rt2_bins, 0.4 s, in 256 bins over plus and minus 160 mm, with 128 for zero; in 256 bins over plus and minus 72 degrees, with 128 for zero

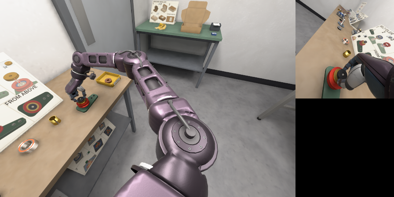R 583 -211 63, 0 0 -100, 27 96 0, 13, tips 12 21 104, 13 57 106, 5 36 60, -8 34 53, -18 33 49. Base. Camera 92 -70 475, 34 -58 -74, -86 -51 0

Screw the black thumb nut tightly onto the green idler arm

0 128 128 128 127 128 81 255 128 128 128 128 128 128 128 128 126 128 128 127 128 128 127 128 128 128
